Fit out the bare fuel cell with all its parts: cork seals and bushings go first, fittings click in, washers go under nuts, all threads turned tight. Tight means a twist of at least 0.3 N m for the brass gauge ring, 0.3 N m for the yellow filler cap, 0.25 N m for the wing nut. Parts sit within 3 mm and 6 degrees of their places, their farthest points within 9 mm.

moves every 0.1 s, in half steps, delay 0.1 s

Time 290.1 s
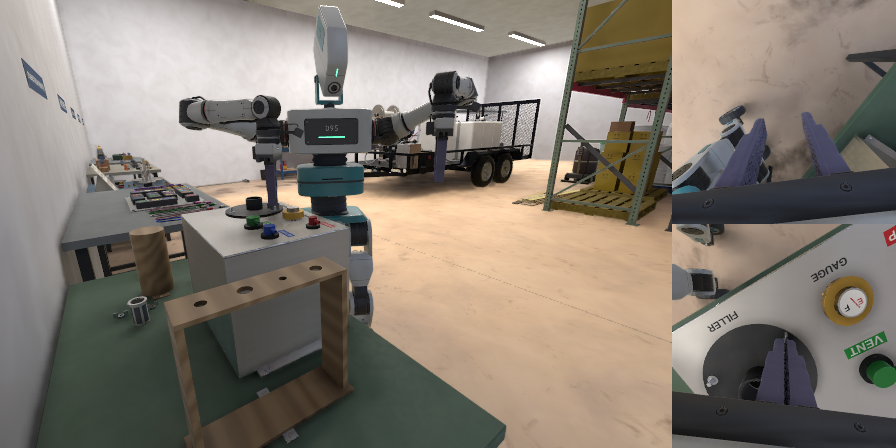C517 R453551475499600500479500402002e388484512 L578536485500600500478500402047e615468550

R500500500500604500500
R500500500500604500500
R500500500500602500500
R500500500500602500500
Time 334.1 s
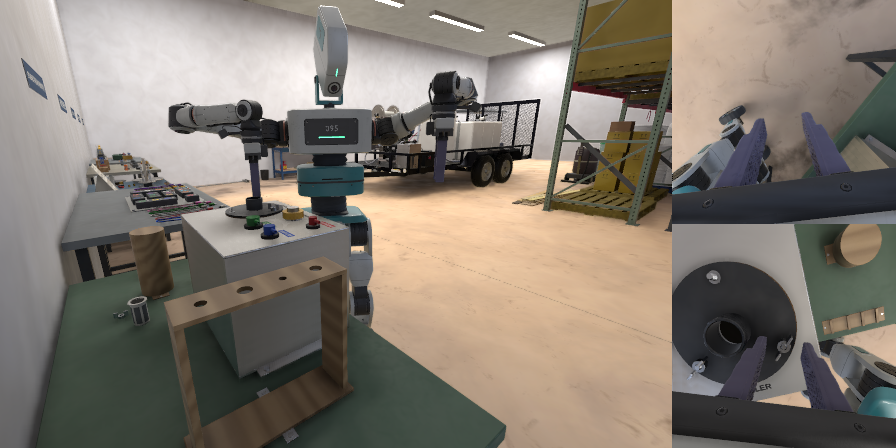C517 R435551499500600500459500591045e368487533 L578536485500600500478500402047e615468550

R500500500500396500500
R498500500500396500500
R500500498500398500500e500500500
R500500500500398500500
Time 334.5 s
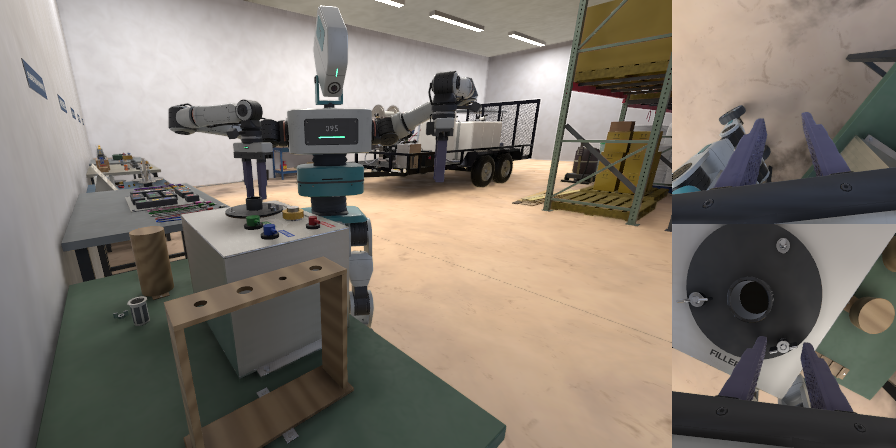C517 R435551499499600500407499537045e368488533 L578536485500600500478500402047e615468550

R500500500500396500500
R500502500500396500500
R500500500500396500500e496502502
R500500500500396500500
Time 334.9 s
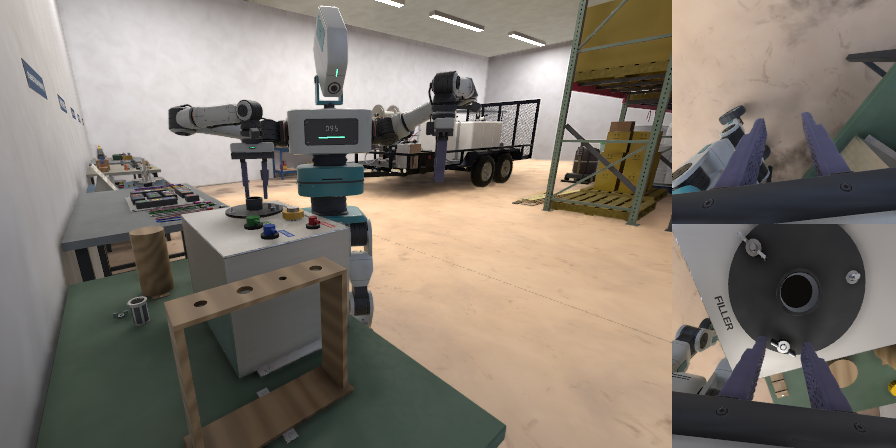C517 R435551499500600500408499460045e368489533 L578536485500600500478500402047e615468550

R500500500500398500500
R500500500500398500500e498502502
R500500500500396500500
R500500500500396500500
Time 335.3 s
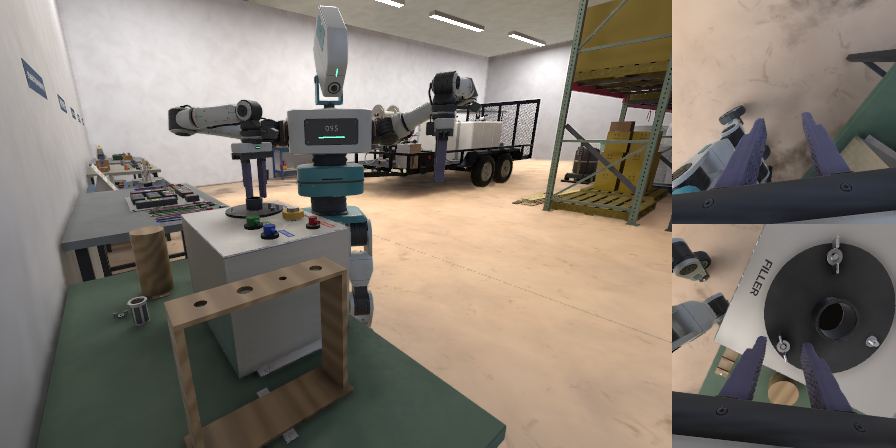C517 R435551499500600499462499407045e368489533 L578536485500600500478500402047e615468550

R500500500500398500500
R500500500500398500500e500500500
R500500500500396500500
R500500500500396500500
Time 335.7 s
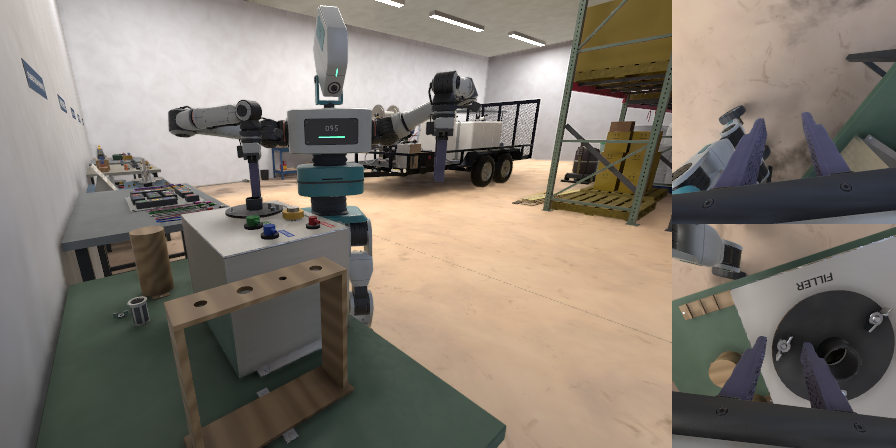C517 R435551499500600499538499407045e368490533 L578536485500600500478500402047e615468550

R500500500500396500500
R500500500500398500500e502496500
R500500500500398500500
R502500500500396500500
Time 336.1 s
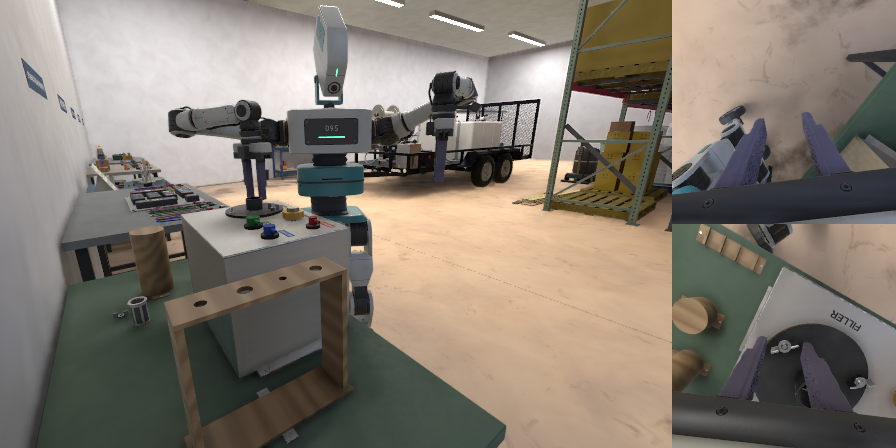C517 R435551499501600500592499460045e368490533 L578536485500600500478500402047e615468550

R500500500500396502500
R500500500500396500500
R500500500500396500500
R500500500500398500500e502498498
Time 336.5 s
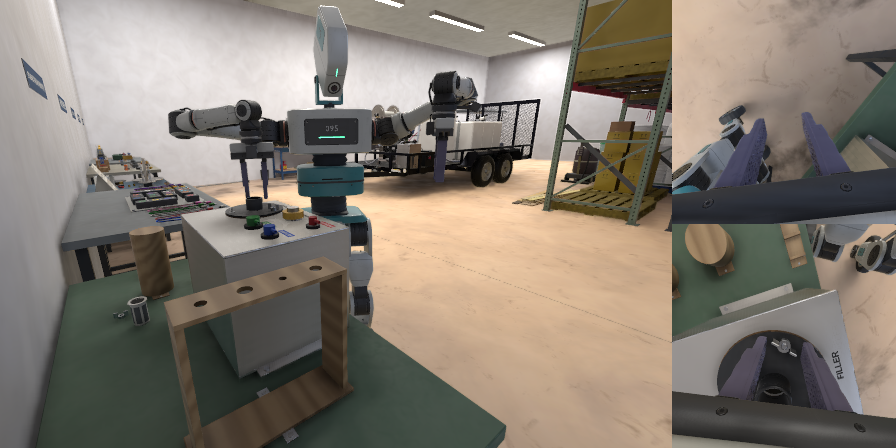C517 R435551499501600500593499536045e368492532 L578536485500600500478500402047e615468550

R500500500500408500500
R500500500500426500500
R498500500500452500500
R500500500500478500500
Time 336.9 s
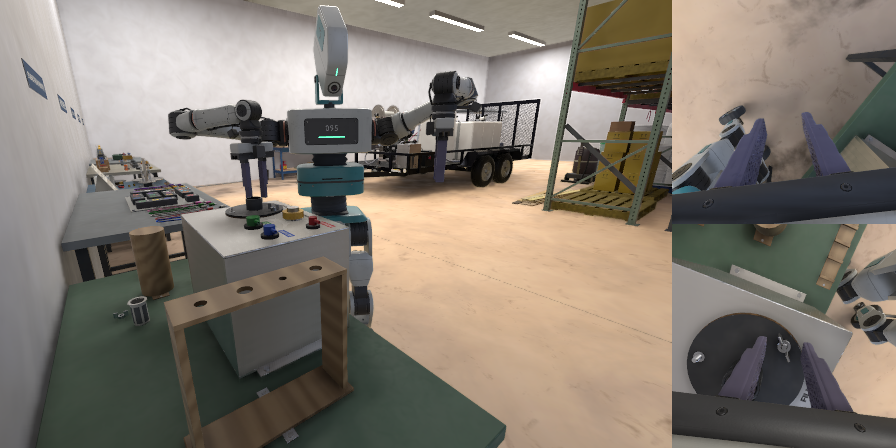C517 R435551499500600501560499580045e368492532 L578536485500600500478500402047e615468550

R500500500
hold
R500500500498500500460
R500500500498500500460
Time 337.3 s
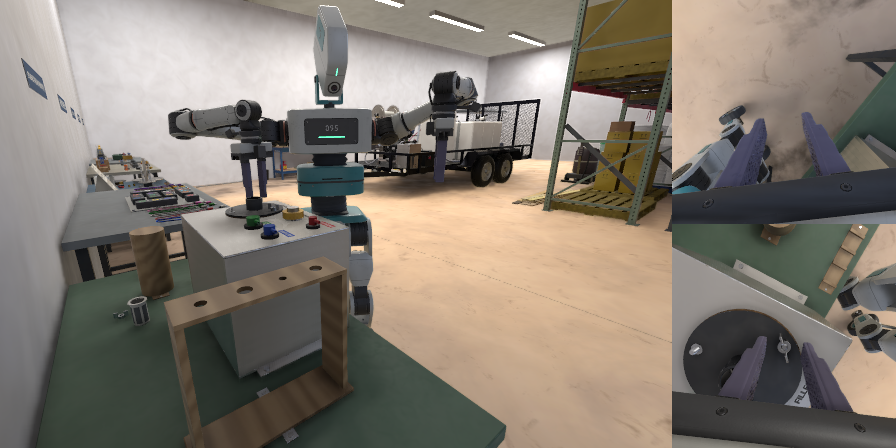C517 R435551499500600500558500581045e368492532 L578536485500600500478500402047e615468550

R500500500500502500460
hold
R500500500500500500463
hold
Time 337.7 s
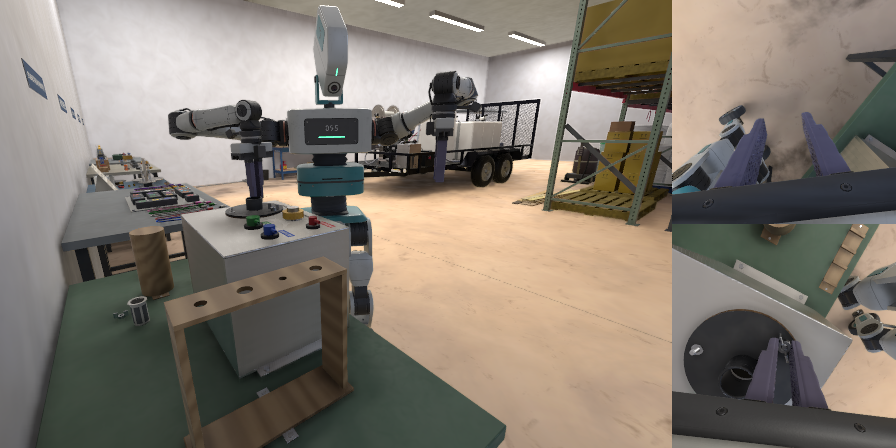C517 R435551500500600500558500581003e368492532 L578536485500600500478500402047e615468550

hold
hold
hold
hold
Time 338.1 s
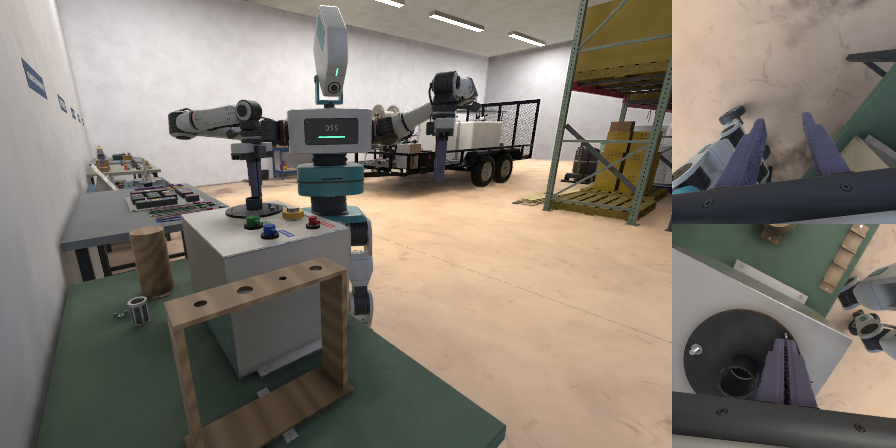C517 R435551500500600500558500581002e368492532 L578536485500600500478500402047e615468550

R500500500500512500500
R500500500500536500500
R500500500500562500500
R500500498500584500500e500492502
